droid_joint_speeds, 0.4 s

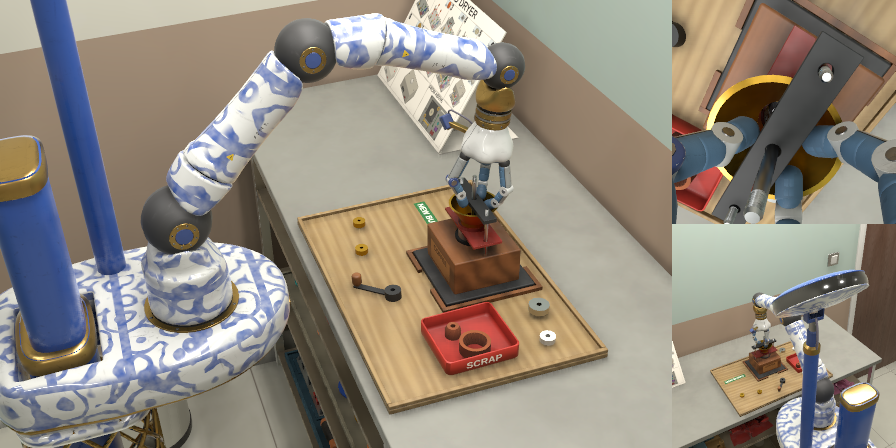R joints -4 38 -7 73 5 77 -3, 579 0 169, -13 1 -99, 99 0 -13, 28, tips 0 -26 147, 16 13 145, -16 13 145. Torso joints 575. Base. Camera -11 -1308 1115, 20 80 -57, 96 -28 -6

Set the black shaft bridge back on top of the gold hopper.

[0.00, -0.03, 0.00, -0.05, 0.00, 0.08, 0.01, 0.69, 0.000, -0.003, 0.001, 0.009, -0.001, 0.000, -0.011, -0.002, 0.000, 0.000, 0.000, 0.000, 0.000]
